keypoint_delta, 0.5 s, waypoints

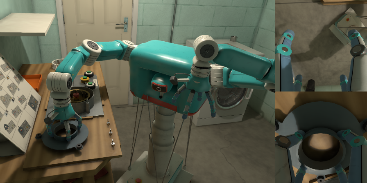R -252 554 676, 0 100 0, -49 0 87, 85, tips 0 -50 123, 49 0 123, 0 48 123, -49 0 123. L 219 394 645, 0 100 0, -83 0 55, 126, tips 0 73 123, 73 0 123, 0 -73 123, -73 0 123. Base. Camera 603, 3 47 88, 100 -6 0

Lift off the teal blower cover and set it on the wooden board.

R500520499493500513507501487t500513499i473500495m500474495r528500495 L500500501500499499500499499 B500500500
